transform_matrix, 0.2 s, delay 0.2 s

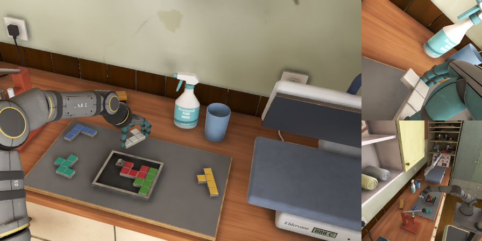R 603 -2 923, -1 0 -100, 85 -52 0, 70, tips 12 -4 105, 17 78 105, 3 79 105. Base. Camera -159 -302 1656, 76 16 -62, 26 -96 8
matrix: 0.520 0.854 -0.005 0.603 0.854 -0.520 0.000 -0.002 -0.003 -0.004 -1.000 0.923; gripper: 0.070; thumb: 0.012 -0.004 0.105; index: 0.017 0.078 0.105; middle: 0.003 0.079 0.105
base: 0.000 0.000 0.000

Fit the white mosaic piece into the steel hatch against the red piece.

matrix: -0.010 1.000 -0.012 0.586 1.000 0.010 0.000 -0.020 0.000 -0.012 -1.000 0.930; gripper: 0.055; thumb: 0.013 0.012 0.107; index: 0.018 0.067 0.106; middle: 0.003 0.074 0.105
